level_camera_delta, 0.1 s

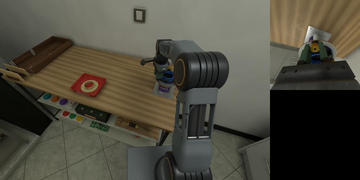R 144 503 546, 0 100 1, -21 -1 98, 26. Base. Head -2 50. Camera 661, 0 77 64, 100 0 0

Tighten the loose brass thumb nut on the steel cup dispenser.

R500500500500501500518 B500500500 E501500
